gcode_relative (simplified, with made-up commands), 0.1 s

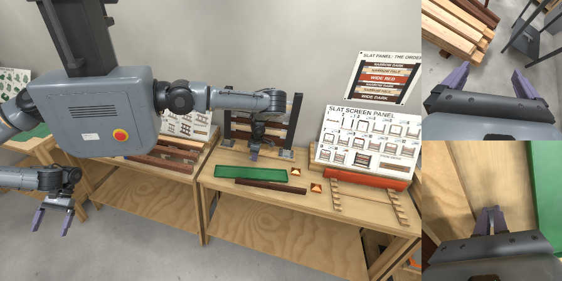R 286 -598 15, 0 0 -100, -93 38 0, 14. L -190 273 131, -78 23 -59, 11 97 22, 94. Base. Camera -662 -333 840, 81 -1 -58, -4 -100 -4

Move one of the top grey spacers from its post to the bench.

T1 G91 G1 X-0.7 Y0.2 Z-0.1 A0.0 B0.0 C0.0 S33.8
